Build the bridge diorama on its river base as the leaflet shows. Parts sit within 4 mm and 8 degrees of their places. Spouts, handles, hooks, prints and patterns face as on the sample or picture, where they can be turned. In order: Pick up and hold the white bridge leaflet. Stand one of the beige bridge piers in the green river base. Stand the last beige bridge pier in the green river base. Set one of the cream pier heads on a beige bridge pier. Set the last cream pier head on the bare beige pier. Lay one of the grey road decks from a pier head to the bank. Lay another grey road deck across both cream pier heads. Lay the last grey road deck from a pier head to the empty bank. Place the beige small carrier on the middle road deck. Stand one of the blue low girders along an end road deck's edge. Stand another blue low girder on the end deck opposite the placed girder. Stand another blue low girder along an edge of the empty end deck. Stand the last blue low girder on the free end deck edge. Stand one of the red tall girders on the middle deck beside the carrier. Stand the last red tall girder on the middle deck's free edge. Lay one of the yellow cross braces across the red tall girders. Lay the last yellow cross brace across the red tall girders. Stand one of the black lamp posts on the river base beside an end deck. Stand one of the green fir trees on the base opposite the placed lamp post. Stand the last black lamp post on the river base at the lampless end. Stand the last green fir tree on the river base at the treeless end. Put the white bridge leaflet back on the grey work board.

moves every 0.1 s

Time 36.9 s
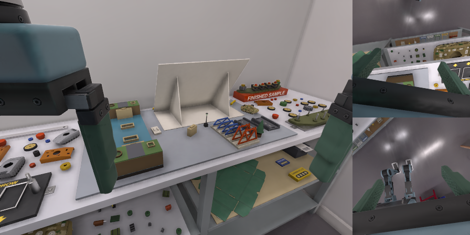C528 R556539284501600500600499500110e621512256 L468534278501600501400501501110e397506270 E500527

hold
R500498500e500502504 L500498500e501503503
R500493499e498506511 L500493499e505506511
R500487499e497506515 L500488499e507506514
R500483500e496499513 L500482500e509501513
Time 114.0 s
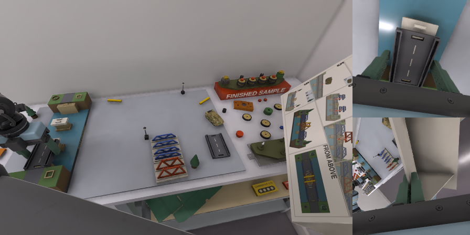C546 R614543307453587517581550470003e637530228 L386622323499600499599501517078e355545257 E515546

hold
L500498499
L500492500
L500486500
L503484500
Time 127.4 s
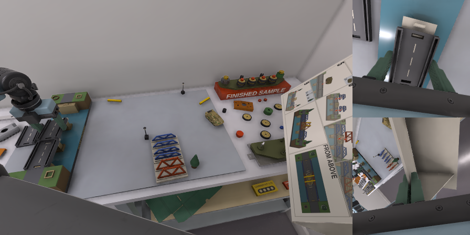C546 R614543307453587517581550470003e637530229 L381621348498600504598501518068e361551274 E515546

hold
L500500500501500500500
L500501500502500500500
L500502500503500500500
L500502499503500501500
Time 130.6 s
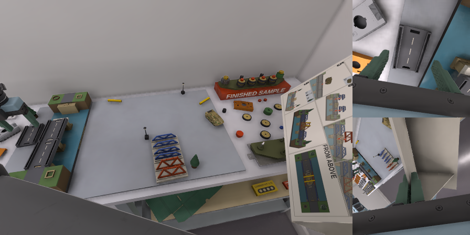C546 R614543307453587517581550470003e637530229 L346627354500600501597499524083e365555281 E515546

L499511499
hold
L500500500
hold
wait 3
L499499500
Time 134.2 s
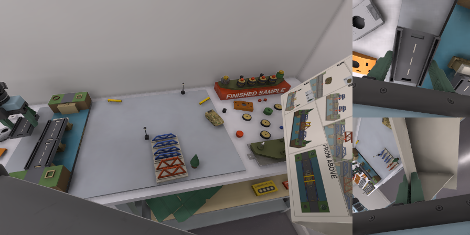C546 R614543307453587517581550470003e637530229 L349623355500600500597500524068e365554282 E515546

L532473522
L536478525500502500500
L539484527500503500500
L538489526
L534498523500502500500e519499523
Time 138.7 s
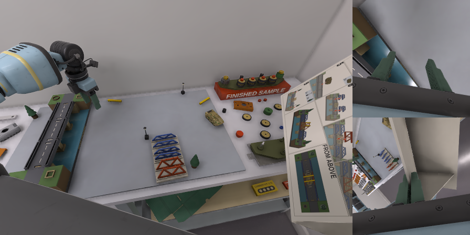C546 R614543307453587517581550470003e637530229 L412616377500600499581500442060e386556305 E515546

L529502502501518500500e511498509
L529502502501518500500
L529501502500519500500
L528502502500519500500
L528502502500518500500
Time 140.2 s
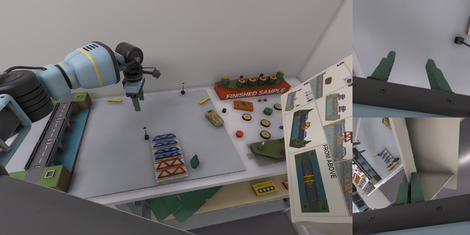C546 R614543307453587517581550470003e637530229 L460619381499600500489500401060e415558319 E515546

L529502502500519500500
L529501502500519500500
L529501502500518500500
L528502502501518499500
L528502502501518499500
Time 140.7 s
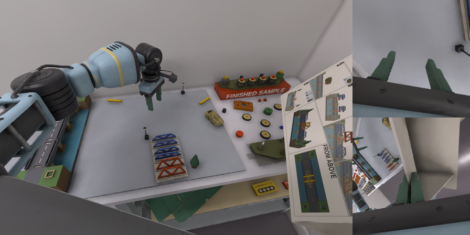C546 R614543307453587517581550470003e637530229 L476620382500600500454500411060e428558322 E515546

L527502502500517500500
L526501502500516500500
L519501502500512500500
L511501501501507500500
L505500501501503500500
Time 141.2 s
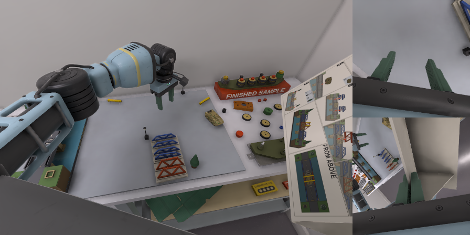C546 R614543307453587517581550470003e637530229 L486621383500600500436500424060e441558322 E515546

L501500500500501500500
hold
hold
B500500499
B500500491
B500500475
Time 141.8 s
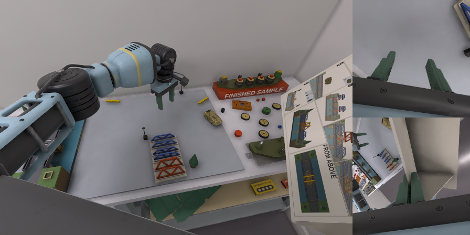C546 R614543307453587517581550470003e637530230 L487621383500600500435500424060e440558321 E515546

B500500458
B500500446
B500500439
B500500436
B500500439
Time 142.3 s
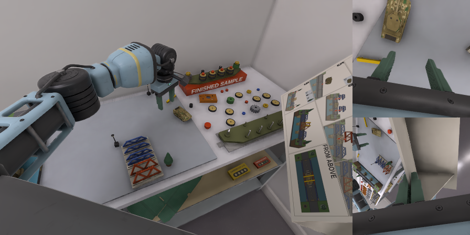C546 R614543307453587517581550470003e637530232 L487621383500600500435500424060e439558321 E515546

B500500448
B500500461
B500500477
hold
hold
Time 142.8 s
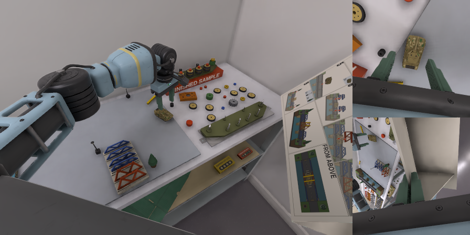C546 R614543307453587517581550470003e637530229 L486621383500600500435500424060e441558322 E515546

hold
hold
hold
L499503500
L498507501
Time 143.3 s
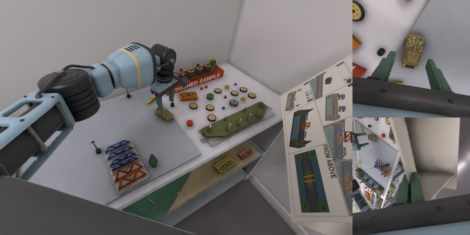C546 R614543307453587517581550470003e637530229 L486622383500600500435500424060e441559322 E515546

L498509501
L499508501
hold
L500501500
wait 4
L499500500
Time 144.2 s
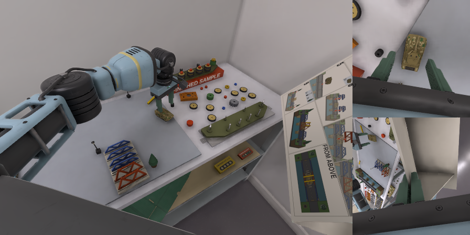C546 R614543307453587517581550470003e637530229 L486624384500600500435500424060e442560322 E515546

hold
hold
hold
L498506498
L496514498
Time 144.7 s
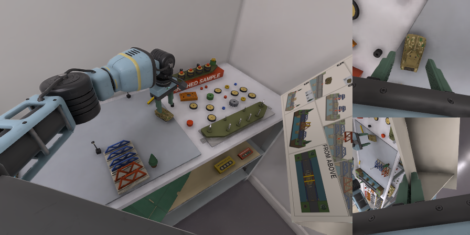C546 R614543307453587517581550470003e637530229 L485626383500600500435500424060e441561322 E515546

L496521499
L498523499
L500519499
L500513500
L500507501
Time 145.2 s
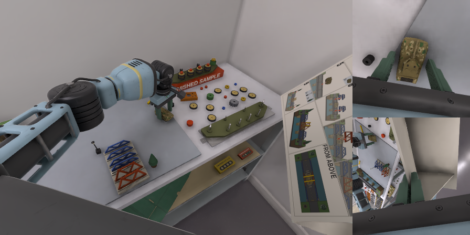C546 R614543307453587517581550470003e637530229 L484636383500600500435500424060e442566320 E515546

hold
hold
L499500499500500500494
hold
L500500500500500500494
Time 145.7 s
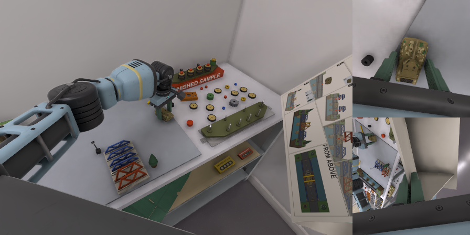C546 R614543307453587517581550470003e637530229 L484636383500600500435500424048e442566320 E515546

hold
L500499500500500500494
hold
hold
hold
L500493500500500500494
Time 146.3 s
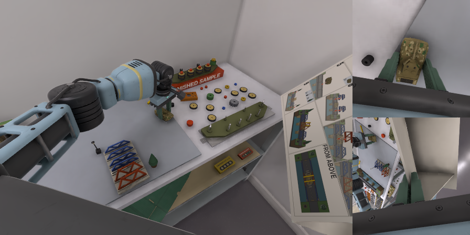C546 R614543307453587517581550470003e637530229 L484636383500600500435500424045e442566320 E515546

L499487500500499500500
L494485498500495500500
L487486495500491500500
L479489493500487500500
L474491491500483499500
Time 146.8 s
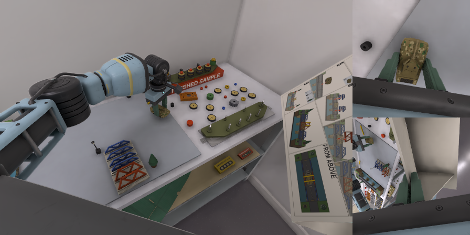C546 R614543307453587517581550470003e637530229 L479629381500600501446500416045e432563321 E515546

L472493490499481499500
L472495490499481500500
L472496490499481500500
L472495490500481500500
L472495491500482500500
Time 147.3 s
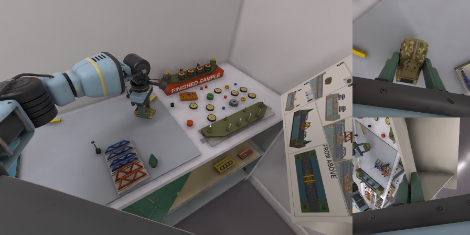C546 R614543307453587517581550470003e637530229 L463626376500600501480501402045e413562318 E515546

L472495491499482500500
L473495490499481500500
L473495490500481500500
L472495491500481500500
L472495491499481500500
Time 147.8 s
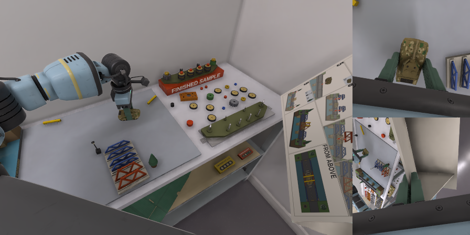C546 R614543307453587517581550470003e637530229 L448623371500600501516501401045e398560312 E515546

L472495491499481500500
L472495491500482500500
L472495490500482500500
L472495490499481500500
L473495491499481500500
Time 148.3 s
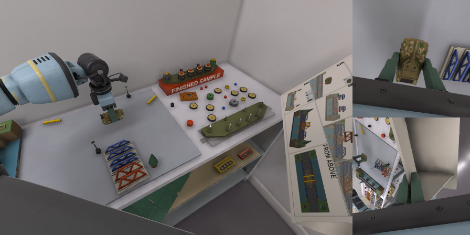C546 R614543307453587517581550470003e637530229 L432620365500600500550500413045e386559305 E515546

L473495491500481500500
L472495491500481500500
L472494491499482500500
L472494491499482500500
L472495491500481500500
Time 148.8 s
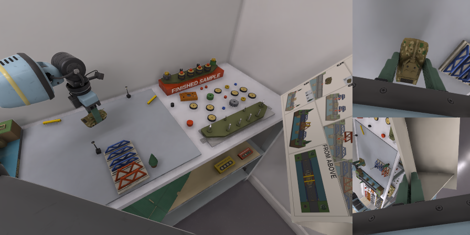C546 R614543307453587517581550470003e637530229 L417617360500600500577500437045e376556296 E515546

L472495490500481500500
L472495490500481500500
L472495491500481500500
L472495491499482500500
L472495491499482500500
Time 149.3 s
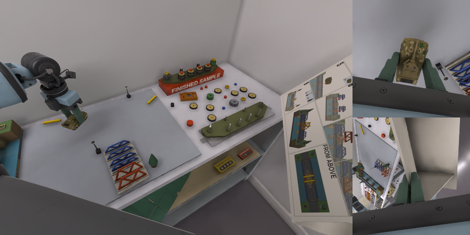C546 R614543307453587517581550470003e637530229 L401614355500600500595500469045e368554286 E515546

L472495491500481500500
L473495491500481500500
L473495491500482500500
L473495491500482500500
L475496492500483500500
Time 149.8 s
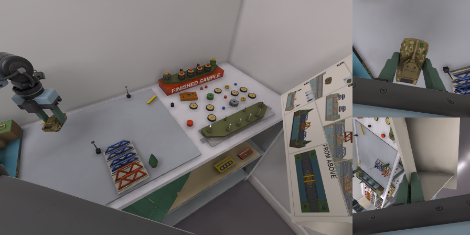C546 R614543307453587517581550470003e637530229 L386612350500600501600500504045e362551277 E515546

L481497494499487500500
L488497496499492500500
hold
hold
L500500500
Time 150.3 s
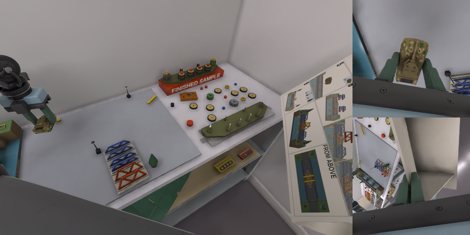C546 R614543307453587517581550470003e637530229 L380611348500600500598500518045e361550274 E515546

hold
B500500501
B500500510
B500500525
B500500542
B500500555
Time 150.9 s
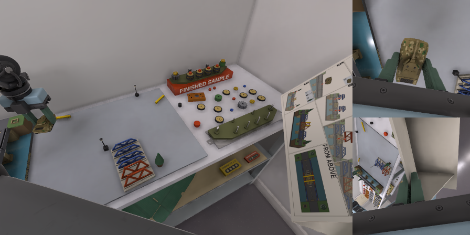C546 R614543307453587517581550470003e637530229 L380611348500600500598500517045e361550274 E515546

B500500562
B500500564
B500500561
B500500552
B500500538
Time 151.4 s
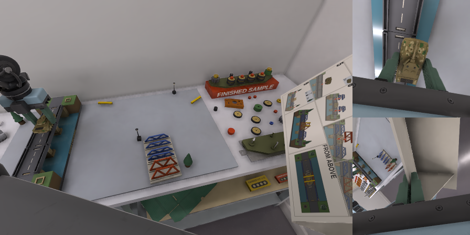C546 R614543307453587517581550470003e637530229 L380611348500600500598500517045e361550274 E515546

B500500521
hold
hold
hold
hold
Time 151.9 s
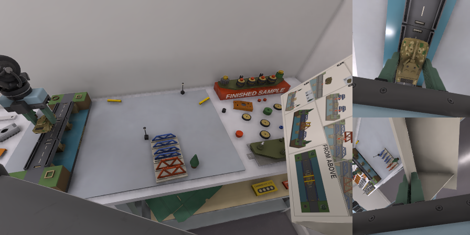C546 R614543307453587517581550470003e637530229 L380611348500600500598500517045e361550274 E515546

hold
L501503501
L501507502
L501508502
L501507501
L501505500
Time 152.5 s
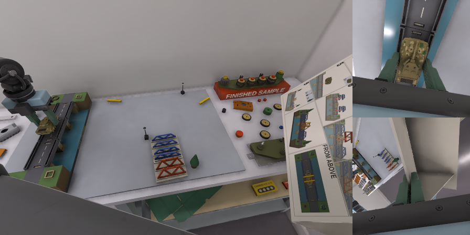C546 R614543307453587517581550470003e637530229 L381614348500600500598500517045e361551275 E515546

hold
hold
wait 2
L500502500500499501500
L500504501500499502500
L501506501
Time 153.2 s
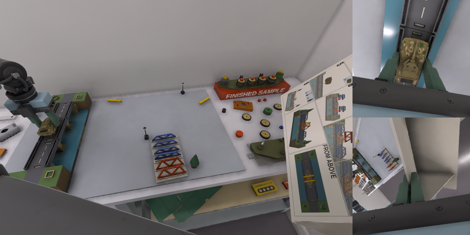C546 R614543307453587517581550470003e637530229 L381615349499600500598501518045e362551276 E515546

L500507500
L500507499
L500506500
L500503500
hold
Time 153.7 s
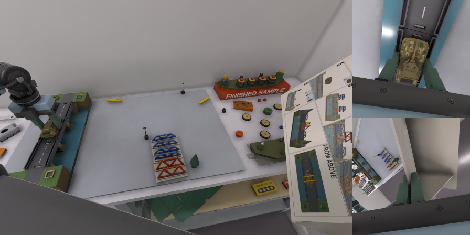C546 R614543307453587517581550470003e637530229 L381618349498600500598502518045e362552276 E515546

hold
hold
L500500500500500500511
hold
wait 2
L500498500
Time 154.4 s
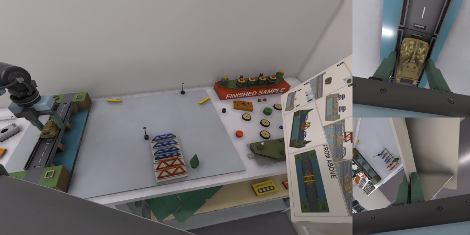C546 R614543307453587517581550470003e637530229 L381618349498600500598502518056e362552276 E515546

L500492500
L500484500
L500478500
L502476499500501500500
L511482497500505500500
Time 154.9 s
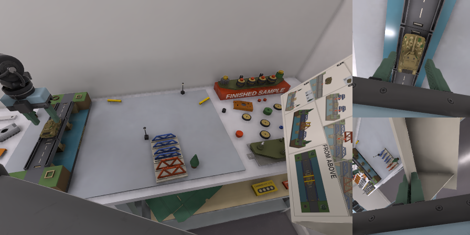C546 R614543307453587517581550470003e637530229 L381609349498600500598502518056e361550275 E515546

L523490496500510500494
L535497494500514500500
L543502491499517500494
L546504490499519500500
L546505491500519499494
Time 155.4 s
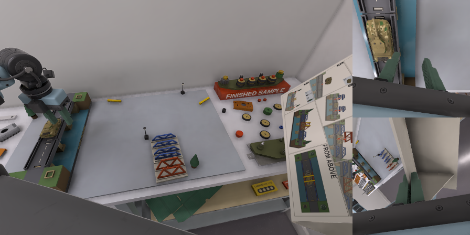C546 R614543307453587517581550470003e637530229 L401608345498600500599502490045e363551279 E515546

L545505491500519499500
L546505491500519500494e511504518
L546505491500519500500
L546505491500519499494
L545505491500518499500
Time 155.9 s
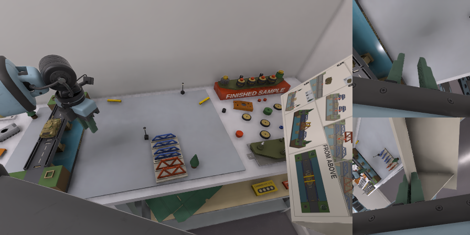C546 R614543307453587517581550470003e637530229 L426611340499600501589501455027e370555289 E515546

L545505491500518500494
L545505491499519500500
L546506490499519500493
L546506491500519499500e527506524
L545505491500519499500
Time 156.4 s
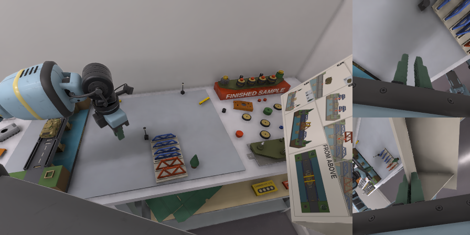C546 R614543307453587517581550470003e637530229 L452614335499600500567501426014e383559302 E515546

L545504491500519500500
L545506491500519500500
L545506491500519500500
L545507491500518500500
L544509491500518499500
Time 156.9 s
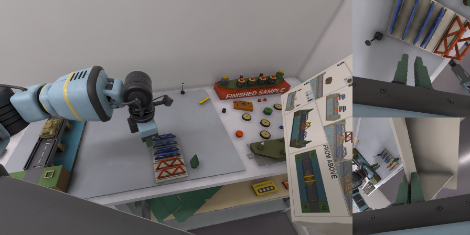C546 R614543307453587517581550470003e637530229 L477617331499600500537501407014e403564314 E515546

L540512492500516499500
L528513495500511500500
L515513497500506500500
L505508499
L501502499500501499500
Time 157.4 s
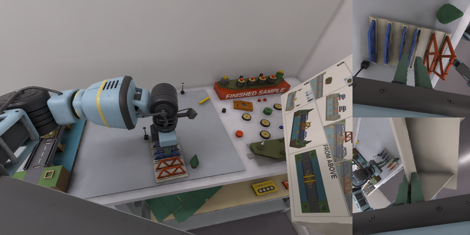C546 R614543307453587517581550470003e637530229 L490623328499600500519500402014e415568317 E515546

L500500500
L500500500500500500500
L500501500
L500505500
L499510500
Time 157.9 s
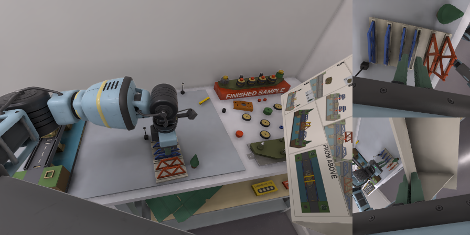C546 R614543307453587517581550470003e637530229 L491624328500600500519500402014e415568317 E515546

L499516501e500504498
L500519501e501505498
L500516500
L500512500
hold
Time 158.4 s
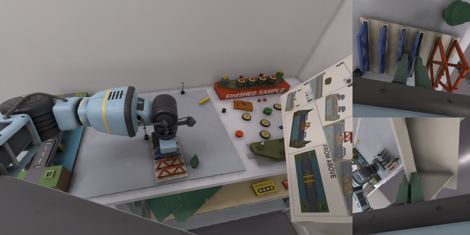C546 R614543307453587517581550470003e637530229 L490633329500600500518500402014e416571316 E515546

L500501500
L500500500500500500495
hold
L500500500500500500497
hold
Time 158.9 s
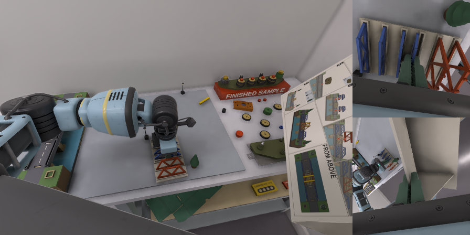C546 R614543307453587517581550470003e637530229 L491633329500600500518500402004e416572316 E515546

L500500500500500500497
hold
hold
L500493499500500500504
L499486499
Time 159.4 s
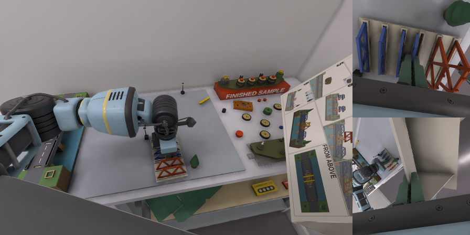C546 R614543307453587517581550470003e637530229 L491632329500600500518500402003e416571316 E515546

L494484498500498500500
L487485496500495500500
L476487492500490500500
L466489487500485500500
L459491485500483500500
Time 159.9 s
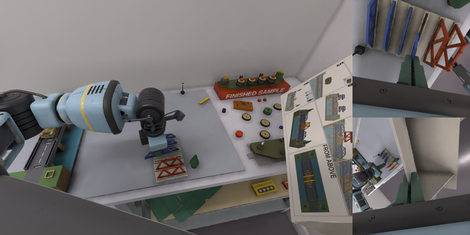C546 R614543307453587517581550470003e637530229 L480624325500600501533501406003e405568314 E515546

L457492485499482500500
L458494485499482500500
L459494486499482501500
L459494488499482501500
L459495489500483500500
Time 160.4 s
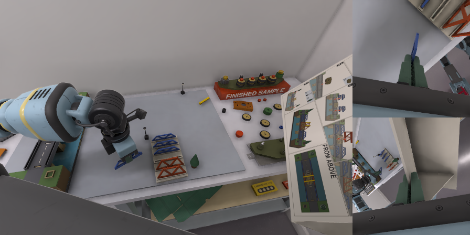C546 R614543307453587517581550470003e637530229 L457620317500600500563500422003e383564301 E515546

L459494491500483500500
L460494493500482500500
L461494496499482500500
L462494498499482500500
L462494500500482500500
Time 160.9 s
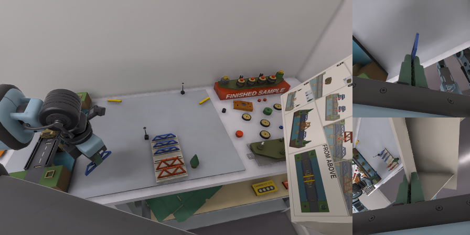C546 R614543307453587517581550470003e637530229 L435617314500600500585500448003e365556282 E515546

L462494502500482500500
L463494505500482501500
L464494508500482501500
L465494510500483500500
L465494512500483500500
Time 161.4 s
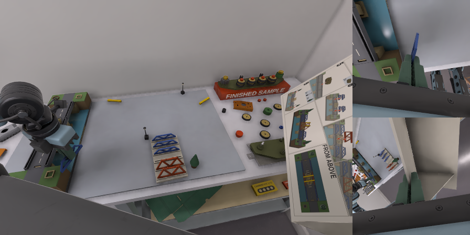C546 R614543307453587517581550470003e637530229 L414613317500600500598500480003e358548266 E515546

L465495512500482500500
L465496512500482500500
L467498511500483500500
L471500510500485501500e497500491
L480504507500490501500
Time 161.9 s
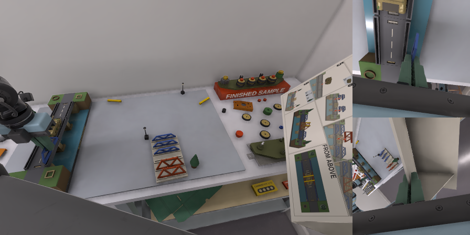C546 R614543307453587517581550470003e637530229 L396612322500600500599500513003e355544259 E515546

L489507504500495500500
L495505501500497500500
hold
L500500500
hold
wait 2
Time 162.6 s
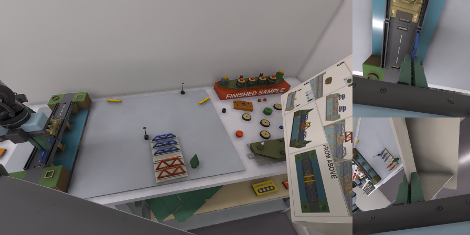C546 R614543307453587517581550470003e637530229 L393613323500600500598500518003e355544258 E515546

hold
L501500501
hold
hold
hold
L500503501503501501500
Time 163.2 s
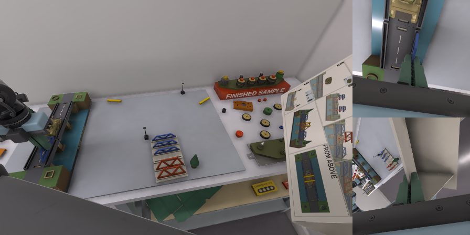C546 R614543307453587517581550470003e637530229 L393614324499600501598500518003e355545259 E515546

L500505502506501502500
L500505502505501501500
L500505500
L499503497
L499502495499500500500
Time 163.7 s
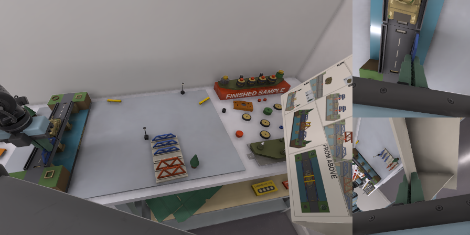C546 R614543307453587517581550470003e637530229 L393616324498600506599501517003e355544257 E515546

L500503496497500500500
L501505498494500499500
L501505500
L500504500498500500500
L500502500
